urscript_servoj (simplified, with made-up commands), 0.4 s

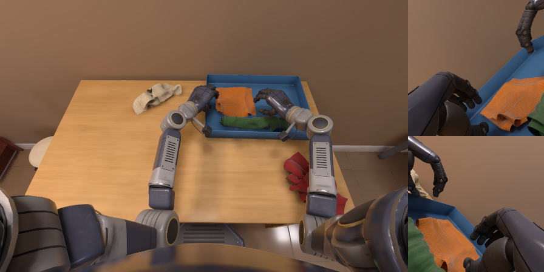R joints 62 19 -49 82 81 -51 -72, 570 -223 954, 51 34 -79, 65 45 61, 29, tips 15 25 124, 21 69 125, 4 69 126, -12 70 122, -27 71 109. L joints -57 22 53 79 41 -33 -62, 594 -36 949, 51 -34 -79, -66 44 -61, 30, tips 15 -24 124, 21 -69 125, 4 -70 125, -13 -70 122, -28 -72 109. Torso joints 677. Base. Head 0 60. Camera 100 -1 1521, 50 0 -87, 0 -100 0
right: servoj([1.0805, 0.3241, -0.8529, 1.4257, 1.4066, -0.8876, -1.2579])
right: rq_move(178)
right: set_thumb([0.015, 0.025, 0.124])
right: set_index([0.021, 0.069, 0.125])
right: set_middle([0.004, 0.069, 0.126])
right: set_ring([-0.012, 0.070, 0.122])
right: set_little([-0.027, 0.071, 0.109])
left: servoj([-0.9862, 0.3817, 0.9288, 1.3710, 0.7196, -0.5843, -1.0816])
left: rq_move(174)
left: set_thumb([0.015, -0.024, 0.124])
left: set_index([0.021, -0.069, 0.125])
left: set_middle([0.004, -0.070, 0.125])
left: set_ring([-0.013, -0.070, 0.122])
left: set_little([-0.028, -0.072, 0.109])
set_torso([0.677])
set_base([0.000, 0.000, 0.0000])
set_head([0.0000, 1.0449])

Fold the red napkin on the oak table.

right: servoj([1.1464, 0.3617, -0.8376, 1.5545, 1.2451, -0.9626, -1.0213])
right: rq_move(177)
right: set_index([0.021, 0.068, 0.125])
right: set_middle([0.004, 0.068, 0.125])
right: set_little([-0.027, 0.072, 0.109])
left: servoj([-1.0762, 0.3952, 1.0271, 1.5712, 0.4123, -0.7264, -0.7903])
left: rq_move(161)
left: set_thumb([0.015, -0.022, 0.124])
left: set_index([0.021, -0.072, 0.125])
left: set_middle([0.004, -0.072, 0.125])
left: set_ring([-0.013, -0.073, 0.122])
left: set_little([-0.028, -0.075, 0.109])
set_base([0.000, 0.000, -0.0001])
